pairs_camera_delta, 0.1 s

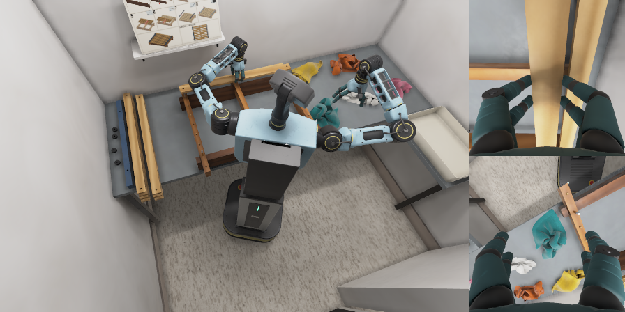R 570 -282 1217, -2 47 88, -98 -16 7, 112, tips 19 -66 131, 19 66 131, -19 66 131, -19 -66 131. L 18 -477 1467, -3 47 88, -31 -84 44, 38, tips 19 27 130, 19 -28 131, -19 -28 131, -19 27 131. Base. Camera 1245, 2 -47 -88

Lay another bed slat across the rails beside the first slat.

R: position x=+0 y=+0 z=+0 rotation rx=+0.0 ry=+0.1 rz=+0.0 index index_x=+0 index_y=+0 index_z=+0 | L: position x=-1 y=+2 z=+4 grip=-15 thumb thumb_x=+0 thumb_y=-20 thumb_z=-6 index index_x=+0 index_y=+33 index_z=-14 middle middle_x=+0 middle_y=+33 middle_z=-14 ring ring_x=+0 ring_y=-31 ring_z=-12 | base forward=+0 left=+0 turn_left=+0.0
